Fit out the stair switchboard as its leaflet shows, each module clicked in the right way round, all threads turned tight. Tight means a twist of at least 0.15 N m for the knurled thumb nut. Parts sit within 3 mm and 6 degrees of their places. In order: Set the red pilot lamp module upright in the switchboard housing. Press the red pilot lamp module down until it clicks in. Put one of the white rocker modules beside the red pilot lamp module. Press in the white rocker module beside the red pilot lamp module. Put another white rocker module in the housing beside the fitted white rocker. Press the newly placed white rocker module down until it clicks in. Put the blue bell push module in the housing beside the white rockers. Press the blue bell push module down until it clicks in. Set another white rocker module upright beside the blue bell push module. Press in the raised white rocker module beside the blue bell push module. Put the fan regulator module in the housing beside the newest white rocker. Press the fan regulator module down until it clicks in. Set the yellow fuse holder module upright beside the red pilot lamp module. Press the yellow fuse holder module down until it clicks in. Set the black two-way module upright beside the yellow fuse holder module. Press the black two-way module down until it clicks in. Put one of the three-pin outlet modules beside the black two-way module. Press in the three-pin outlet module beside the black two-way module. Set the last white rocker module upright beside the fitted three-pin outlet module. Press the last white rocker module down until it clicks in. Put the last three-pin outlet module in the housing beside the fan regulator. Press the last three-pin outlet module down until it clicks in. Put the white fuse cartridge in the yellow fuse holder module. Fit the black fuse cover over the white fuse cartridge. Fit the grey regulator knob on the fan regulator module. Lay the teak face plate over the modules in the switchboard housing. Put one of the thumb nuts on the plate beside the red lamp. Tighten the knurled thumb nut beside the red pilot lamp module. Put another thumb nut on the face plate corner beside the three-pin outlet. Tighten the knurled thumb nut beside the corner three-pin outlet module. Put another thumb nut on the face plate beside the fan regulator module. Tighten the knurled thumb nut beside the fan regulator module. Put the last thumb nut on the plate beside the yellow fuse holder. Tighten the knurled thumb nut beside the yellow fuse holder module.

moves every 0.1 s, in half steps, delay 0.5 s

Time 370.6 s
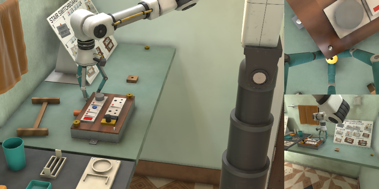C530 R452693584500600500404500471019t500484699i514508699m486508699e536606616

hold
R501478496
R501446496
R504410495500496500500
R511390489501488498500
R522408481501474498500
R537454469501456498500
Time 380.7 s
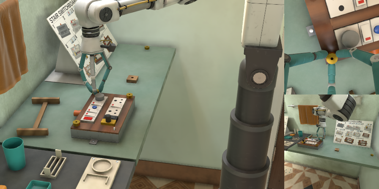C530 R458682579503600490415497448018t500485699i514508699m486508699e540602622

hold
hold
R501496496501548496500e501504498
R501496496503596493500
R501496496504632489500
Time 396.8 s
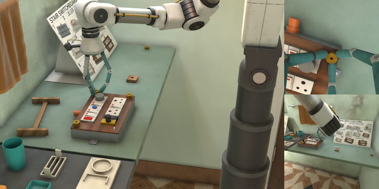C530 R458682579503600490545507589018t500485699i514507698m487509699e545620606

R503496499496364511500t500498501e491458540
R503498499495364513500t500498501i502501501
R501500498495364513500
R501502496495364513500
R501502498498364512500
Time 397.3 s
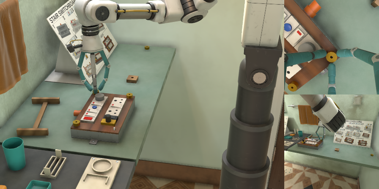C530 R457680579503600491478509597024t500482699i516509699m484510699e543615612

R503504497498364512500
R503504497496388509500t500505500i495497500m504498500
R503506497497432507500
Rt500505500i495497500m504498500
R501502496t500501499i498499499m501499499
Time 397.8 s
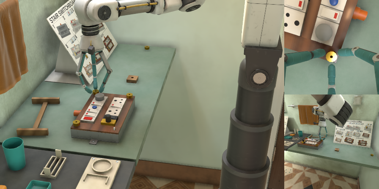C530 R457680579503600491405506532029t500479700i518510700m482511699e541607619

R501500496500498500500t500506498i492496497m507496498
Rt500510496i487493494m512493495
Rt500512496i485492494m515492494
Rm514492495
R501496498501508498500t500510497i487492495m513492495
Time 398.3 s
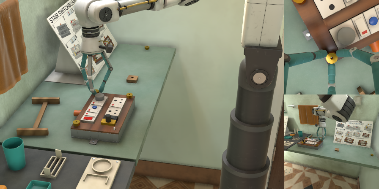C530 R458682579502600490407499463021t500484700i515508700m485509700e540603621

R501496496501546496500
R501498496503588493500e505514491
R501498496504620489500
R501496498502632488500
R501498498502636488500
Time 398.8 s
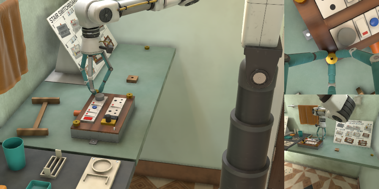C530 R458682579503599490407499462017t500485698i513507699m487508699e540603621

R503498499504636489500
R503498497505636487500i486494496m512492496
R501496496505636487500e507532471
R501498498503636486500i486494495m511491496
R503498499503636486500m512491495
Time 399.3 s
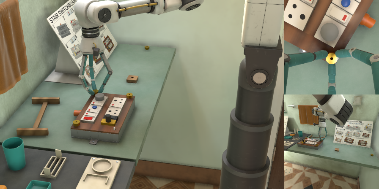C530 R458682579503599490403505522018t500485699i513507699m487508699e541607619

R503498499505638487500
R503496497505630487500t500508498i490495497m510494497e508534462
R503496499504592491500t500503499i497498499m503498499
R502492501501540496500t500499500i500501500m499500500
R503490499500472504500t500499500i501501500m498501500
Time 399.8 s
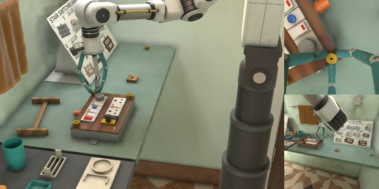C530 R458682579503600490469510594018t500485699i513507699m486508699e543614613

R503486499499416508500t500499500i501501500m498501500
R501486498498382512500t500498500i501501500m498501500
R500490500498368512500i502501500
R501494498496366511500t500498500i502502500
R503496499496366511500t500498500i502502500m499501500e489456539
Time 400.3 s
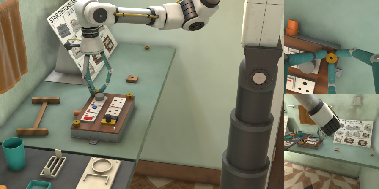C530 R458682579503599490545507589021t500483699i514508699m485508699e544620606

R503496499496366511500i502501500m499501500
R503498499495366513500m499501500
R501500498495366513500t500499500
R501502496495366513500
R501504496498364512500
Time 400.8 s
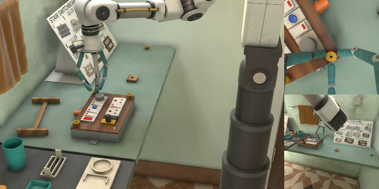C530 R457680579503600491469509595025t500481699i516509699m483510699e543614613

R501504496498372512500t500502500i498499500m502499500
R501506496497410507500t500504500i497498500m504498500
R501504496499454504500t500504500i497498500
R503504497499484502500t500504500i497498500m504498500
R501500496t500504500i497498500m503498500
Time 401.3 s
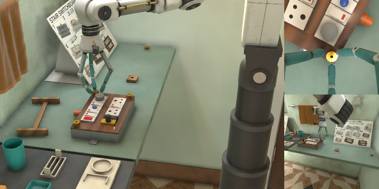C530 R458681579503599490401504514029t500479699i518510699m482511699e541606619

Rt500502499i497498499m504498499
Rt500506498i491495497m509494497
Rt500510496i486492495m515491494
Rt500511496
Ri488493495m514493494
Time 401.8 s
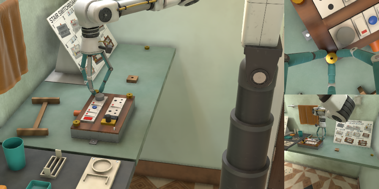C530 R458682579503600490406499465021t500483699i515508699m486509700e540603621

Rt500509497
R503498499
Rm514493495
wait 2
R503498499501544496500
R503498499503590493500e505516491
R503498497502622488500
R501496496503632486500i486494495m511490495
R501498496503634486500
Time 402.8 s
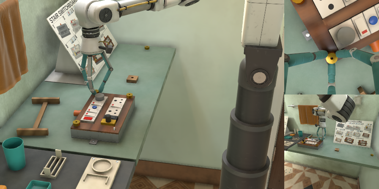C530 R458682579503600490406499465018t500485698i513508699m487508699e540603621

R501498496505634487500i484494495m512489495
R503498499504634489500i486495495m511491495
R503496499504634489500t500511496i484494494m513489494e510530474
R503496499505636487500t500509497i486495495m511491495
R503496499505636487500
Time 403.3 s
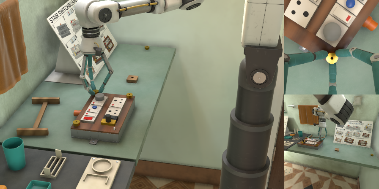C530 R458682579503599490401504515018t500485698i514507699m488509699e542607619

R501498498505636487500
R503496499504628489500t500508498i489496497m509493497e507534464
R503494499503590493500t500503499i497499499m503498499
R502492501501540496500t500499500i501500500m500501500
R500490500499472502500i501501500m499501499
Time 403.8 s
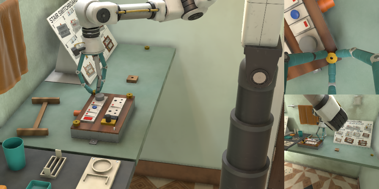C530 R458682579503599490470510595017t500484698i514507698m488508699e544614613

R500486500499420508500t500499500i501502500m498501500
R501488498498388510500t500499500i502501500
R503490499498376512500m499501500
R501494496496372511500t500499500i502501500m498501500
R501494498496372511500t500498500i501502501m497501500e491458540
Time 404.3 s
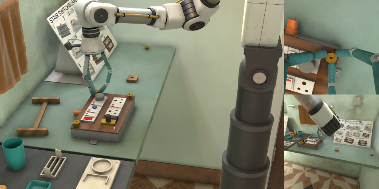C530 R458682579503600490546507589020t500483699i514506698m487508699e545621606

R501496498496372511500i501502501
R503498499496372511500
R503500497496372511500i501501500
R501502496496372511500
R501504496498372512500
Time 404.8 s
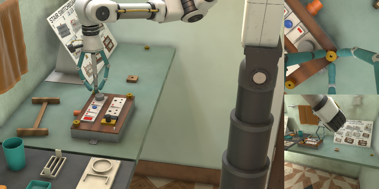C530 R458680579503600491473509596024t500481699i517508698m484510699e543614613

R501506496498378512500t500501500i498499500m501499500
R503506497497414507500t500503500i496498500m503498500
R503504497499454504500
Rt500503501i496498501m503498501
Rt500503500i501500500m503498500
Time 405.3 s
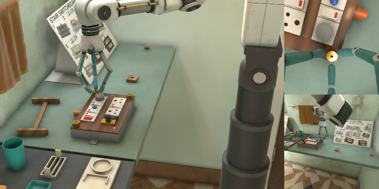C530 R458680579503600491406506532029t500479699i518511699m482510699e541607619

Rt500499500i499499500m501500500
Rt500504498i493496497m506497497
Rt500508497i487493495m511494495
Rt500506498i490494496m509495497
R501498496501524498500t500507498i488492496m511494496
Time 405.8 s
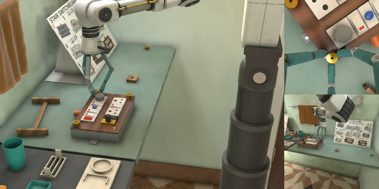C530 R458682579503600491403501476022t500483699i515509700m485508699e540604621

R501498496502564494500t500509497i487491495m513493495
R503498497503600493500i486491495m514493495e508518490
R503498499502620490500i485493495
R503498499502626488500t500510497m513491495
R501498498502628488500i483494494m513490495
R501498496505628487500
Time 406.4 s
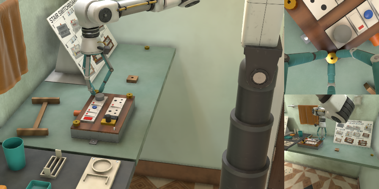C530 R458682579503600491402501483018t500485698i514508699m487507699e540604620

R501496498504628489500i482493494m513490495
R501496498504630489500t500511496m514490494e509532471
R503498499504630489500t500512496m515490494
R503498499505628487500
R503498499503628486500i482493494m516490494
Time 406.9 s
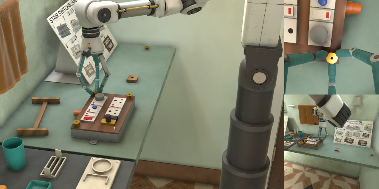C530 R458682579503599490425509565017t500485698i514507699m488508698e542609617

R503496499504606491500t500506498i491496497m508495497e505526470
R502494501502566494500t500501500i500500501m499500500
R502492501502506501500t500499500i501500500m499500500
R500488500499448504500t500499500i501501500m498501500
R501486498499406508500t500499499i501501499
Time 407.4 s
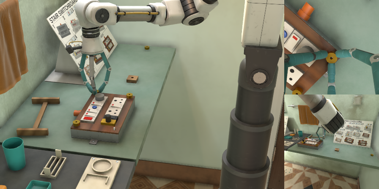C530 R458682579503599490512509599017t500485698i513507699m487507699e544617610

R501488498498386510500t500499500i502501500m499501500
R501490498496380511500i502502500m498501500
R501494498496378511500t500498500i502502500m498502500
R501496498496378511500t500498500i502502500m498502500e493462536
R503498497496380511500t500498501
